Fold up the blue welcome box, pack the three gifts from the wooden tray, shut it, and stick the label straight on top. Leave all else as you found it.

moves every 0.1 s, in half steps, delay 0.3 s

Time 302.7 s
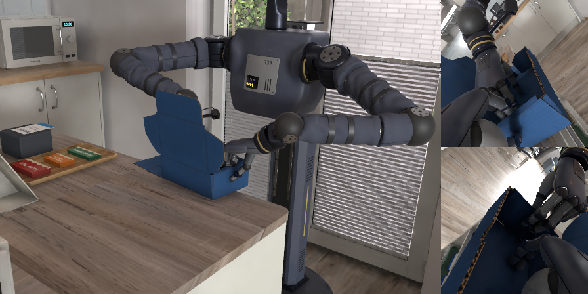C519 R488623546486598484562496422051t513514624i524579625m507579625r490541566l478539560e422558624 L510615530476597504577522440003t512458622i524441624m508440624r489457556l478458550e615575516

Rt504501501 L493548499502500480500
Rt505501501 L496550499504500487500
Rt506500501i500500501 Lt507477489i499507497m498511496
Rt507500501 L496552499t506481492i500505498m498508497
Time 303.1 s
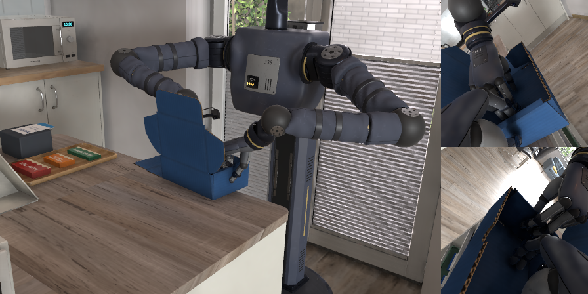C519 R489623546486598483562496422050t512514624i524579625m507579625r490541566l478539560e422558624 L509616530488599503579511440003t511459622i523442623m508441622r489457555l478458550e609575514

Lt503490497i500503499m499504499
Rt508501501 L497552497t500499500i499500500m501500500r500500501
R490508499t509499501i500503500m500502500 L497552497t500501500i499498500m501498500r500500501
R493482505 Lt500501499i500496500m501497500r500500501
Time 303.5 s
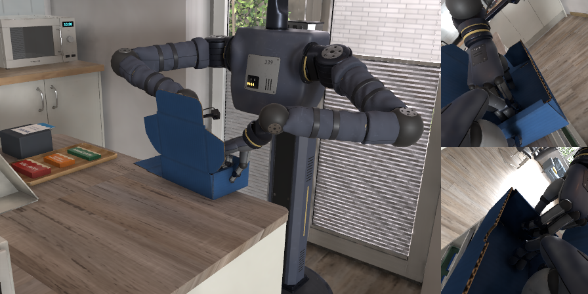C519 R489623546486597483563495422050t512514624i524579626m507579625r490541566l478539560e422558624 L509616530488599502579511440004t511460622i523442623m507441623r489457554l478458550e609576514

R498450511t508495500i500503499m500502500 L501532496t500497499i500498500m500499500
R499424516t499497499i500501499 L506502497t500497499i500498501m500498500
R504412522t495498499m500502500e490440526 L504470498t502507500i501492501m500490501r500501506l500500502e491498498
R503408532e490434532 L500440500t504511501m499491502r500502506l501501503e490476491
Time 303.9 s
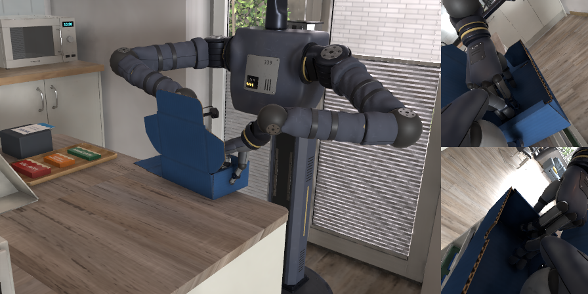C519 R488620548486598483562495422052t520514625i524581626m507580625r490541566l478539560e421555627 L508617531488599502579510440012t511467623i522440623m508439623r490457553l478458550e609576514

R495416550t497500500 L491432513498498496500t503511501i501493501r500502507l501502506e481468485
R478434566 L476446529491494492500t502506501i501496501m499498501r500501504l501501503e460474482
R460456577t499500500 L461480537487494491500m500499501l501502503
R447472582 L458524532487494491500i500498500r500500502l501501503
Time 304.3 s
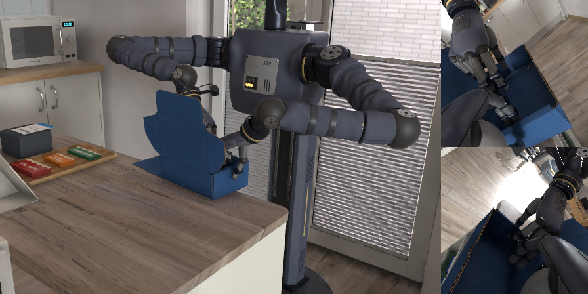C519 R488601553487598483562495422055t516512624i524582625m506582625r490541566l478539560e418542634 L509608530493600504580509440027t513473623i523433624m507431624r490459559l478459552e607572512

R445490575499492501500t499501500i500499500 L467562519490494493500i500499500m500499500l501501503
R452510559495480509500t500511499i500495500m500495499r500500499l501500499 L480588504r500500502
R455520546491470513500t500503500i500497500m500497500r500500501l501500500 L493588493r500500502l500500502
R455524540489468515500t500504500i500495500m500495500 L498566493r500500502
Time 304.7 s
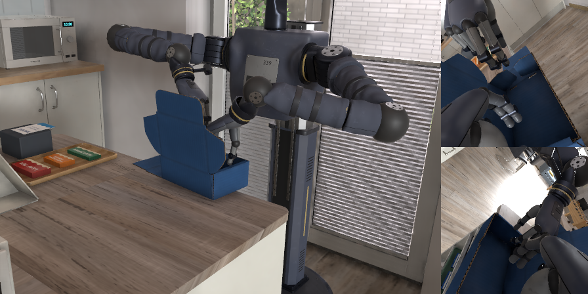C519 R479592570487598482563494422055t515512624i524582625m506582625r490541566l478539560e414540657 L501608537499600495583498444033t514477624i524429625m507429625r490460563l479461557e596573510

R455526540489468515500t500503500i500490500m500490500r500500501 L498544496t501501500r500500502
R457528542489468515500m500490500e515514573 L499538499
R461534540487470515500t500510500i500491500m500494500 L503542497i500497501
R466540534482474514500t500509499i500498500m500498500r500500499l500500499 L505544494i500495502
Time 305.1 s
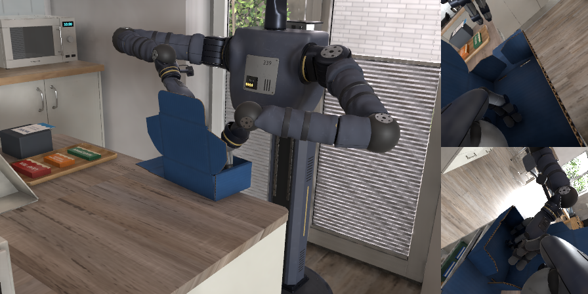C519 R469595580483594472578496438045t515517624i524577625m506577625r490541566l479539560e416546676 L499623536499600495583498444033t514477624i524430624m507429625r490460565l479461559e596579512

R473548530479476511500t500501500i500498500m500498500r500499500l500499500 Lt501496500i500496502m500501500
R479554529475478510500t500502500i500496500m500496500l500499500 Lt501490499i500499501m500503499r500500498l500499498
R484558529472480510500m500496500l500500501 Lt502484497i500502500m499506498r500500497l501500497
R487560529469480510500t500503500i500496500m500496500 Ll501499497
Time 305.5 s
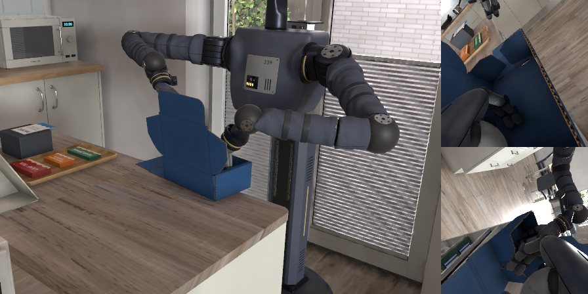C519 R462602589481588456590498456026t515527624i524568625m506569625r490541566l479539559e420550692 L498623536498600494583498444033t514479624i523433623m507430625r490460566l479461560e596579512

R490558526472482510500t500503500i500496500m500496500r500501500 Lm500503500r500500497l501499497
R488552522476484508500t500503500m500496500 Lt502487498i499503501m500500501r500500497
R489546517478486507500t500503500 Lt501492499i499502501m500498501l500500498
R491530510485490505500t500503500 Lt501494500i500500502r500500497l500500498
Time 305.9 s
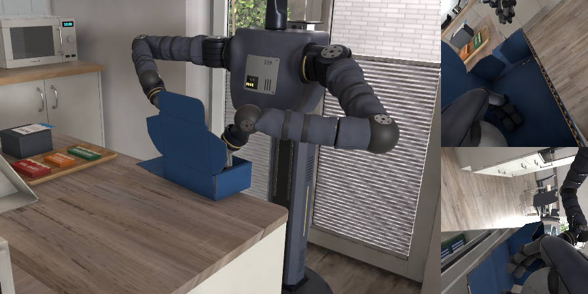C519 R459614596483575436595496471021t515528624i524563625m506564625r490540566l479539560e427554705 L499623536498600494583498444029t514477623i524432623m506435623r490460563l479461557e596579512

R496514502t500504499i500498499m500498499l500500499 Lt501496500i500499502m500497501l500500498
R497504494t501511497i499494498m500495498r500500497l500500497 Lt501497501i500498502m500497501r500499498l500499498
Rt500499500i500501500m500501500r500499500l500500499 Lt501498501r500498499l500499500
Rt500505499i500499500m500498500r500500499 Li500497501m500498500r500499501l500500501
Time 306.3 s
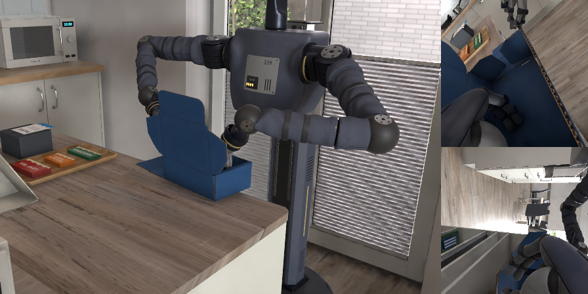C519 R458621599486565425598497479014t515531624i524560625m506560625r490540566l479539560e429554707 L498623537498600494583499444028t514476623i523433623m506433624r490460560l479460554e596579512

Rt501511497i499496499m499495499r500500498l500501498 Lt501499500i500496501r500500503l500501503
Rt501516495i499492498m499492497r500500497l501501497 Lt501500500r500501503
R495502490t499494502i500503501m500503501r500500502l500500501 Lr500501503l501501503
Rm501507503r500500502l500500502
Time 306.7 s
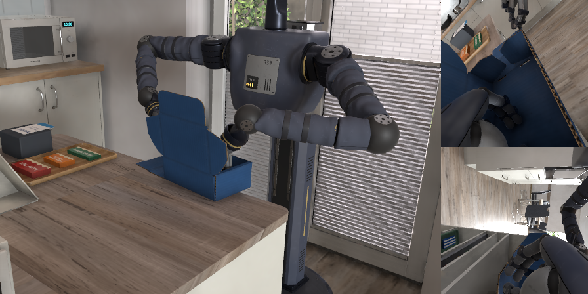C519 R458622599486565425598497479006t516537623i523558624m506558624r490540565l478539559e429554707 L498623537498600494583498444029t514476624i523433624m506431625r490458559l478460554e595579512

R497502492 Lt501497500i500498502m500500501
Rr500500501l500500501 Lt501494500i500499502m500501500r500499498l500499499
Lr500500497l500500498
R498504496500500500500 Lt501495500r500500497l500500498
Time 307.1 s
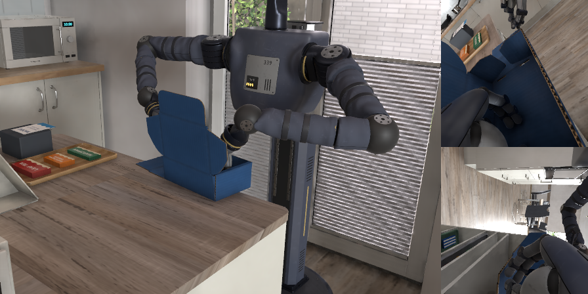C519 R458622599486565425598497479008t515536623i523559625m506559625r490540565l478540559e429554707 L498623537498600494583498444029t514476623i523433623m506431624r490460563l479461557e595579512

R510512512497506503500 Lt501497500i500498501r500499498l500499498
R524522530493514505500 Lt501498500i500497501m500499500r500499500l500499499
R521524525494512503500 Lt501499500l500500501
R507524507 Li500497502m500498501r500500502
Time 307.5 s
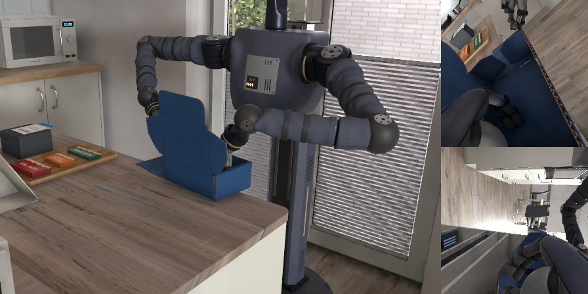C519 R458622599485564425598497479011t515534624i523560625m507560626r490540566l478539559e430554708 L498623537498600494583498444029t514476624i523433624m506431624r490459560l479461555e595579512

R497522494 Lt501500501r500501502l501500502
R495522493 Lt501498501m500499501
R497520494 Lt501498500
R495520493500502500500
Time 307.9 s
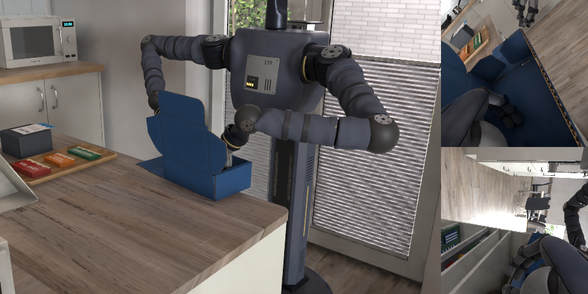C519 R462627604479561424596499472011t515534624i523560625m507561626r490540566l478539559e431554710 L498623537498600494583498444029t514476623i523433623m506431624r490459561l478460555e595579512

R485520481 Lt501499500
R473518470e489522482 Lt501499500r500500501e507512507
R464512462e492526482 Ll500501501
R460508458t500498500i501502500m500501499 Lt501500501i500496502
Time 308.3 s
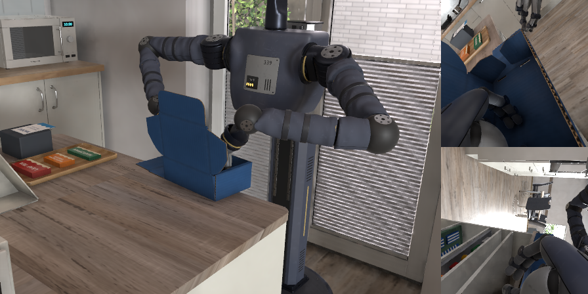C519 R461630604479561424596498472011t515534624i523560625m507561626r490540566l478539559e429556707 L498623537498600494583499444029t514476624i523434624m506431625r490459562l479460556e596579512

R469480463503502497500 Lr499500501
R483450471505502494500t500496501i500504501m500504500 Ll500500501
R499434475509506490500t500496500i500504500m500505500 Lr500500501
R506432473513510485500t500497500i500503500m499504500 L507544493r500500501
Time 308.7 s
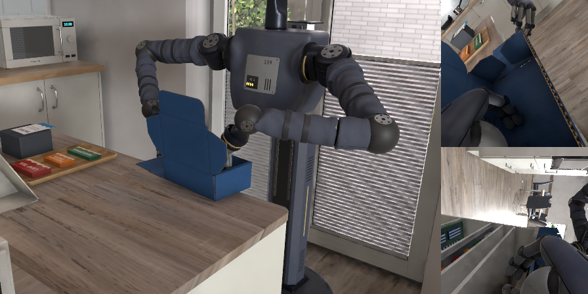C519 R455632597479561424596498472013t515533624i524561625m507561625r490540566l478539559e427559704 L498623537498600494583499444029t514477624i523434624m506431625r491459563l479461557e596579512

R511434470519514479500t500495500i500505500m499508500
R515434465520516475500t500497500i500502500m498505500
R520440464521518474500t500493500i500507500m498511500r499500500 Lm500498500
R524446462524518473500t500498500i500502500m498506500
